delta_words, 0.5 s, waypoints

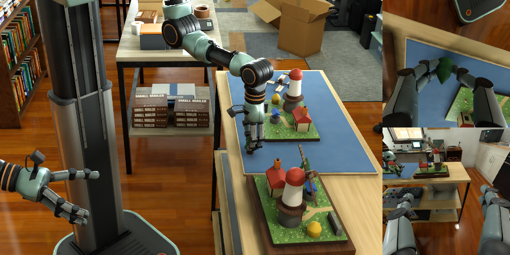R -226 672 787, 96 29 1, 1 -3 -100, 126, tips 0 -75 146, 12 74 147, -12 74 147. L 186 806 1194, 0 100 0, -25 0 97, 22, tips 0 18 145, 12 -21 147, -12 -21 146. Base. Camera 862, 0 53 85, 100 0 0

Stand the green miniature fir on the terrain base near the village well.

R right 0i500500500 L right 29 up 123 away 10 tipnear 22 tipright 22 close 15t500488496i500510497m500509497 B500500500
